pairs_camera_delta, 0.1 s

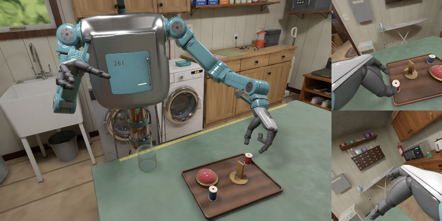R -208 -87 522, 83 42 -38, -52 28 -81, 96, tips 15 -12 123, 21 106 124, 4 106 125. L 317 125 676, -38 91 17, -50 -36 79, 27, tips 15 -17 125, 16 -76 125, 6 -44 74. Camera 511, -6 -89 -44

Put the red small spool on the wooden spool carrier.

R: position x=+0 y=+0 z=+0 | L: position x=+0 y=+0 z=+0 grip=-3 thumb thumb_x=+0 thumb_y=-3 thumb_z=+0 index index_x=+0 index_y=+3 index_z=+0
